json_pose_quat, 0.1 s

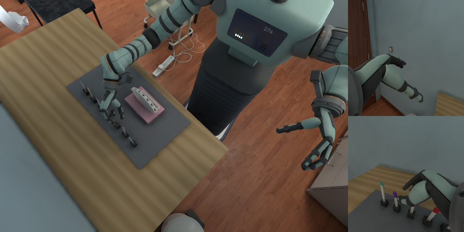R 596 -253 130, 18 64 -74, 98 -21 6, 10, tips 12 23 104, 13 56 106, 5 37 62. L 467 227 394, 72 -43 -54, -66 -67 -35, 81, tips 13 10 103, 18 -89 104, 3 -89 105. Base. Camera 736 29 829, -36 -16 -92, -55 83 8
{"right": {"position": [0.596, -0.253, 0.130], "rotation": [0.205, -0.719, -0.595, -0.294], "gripper": 0.010, "thumb": [0.012, 0.023, 0.104], "index": [0.013, 0.056, 0.106], "middle": [0.005, 0.037, 0.062]}, "left": {"position": [0.467, 0.227, 0.394], "rotation": [0.025, 0.779, -0.407, 0.477], "gripper": 0.081, "thumb": [0.013, 0.010, 0.103], "index": [0.018, -0.089, 0.104], "middle": [0.003, -0.089, 0.105]}, "base": [0.000, 0.000, 0.000]}

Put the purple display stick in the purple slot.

{"right": {"position": [0.599, -0.241, 0.117], "rotation": [0.205, -0.719, -0.595, -0.295], "gripper": 0.011, "thumb": [0.013, 0.023, 0.104], "index": [0.013, 0.056, 0.105]}}
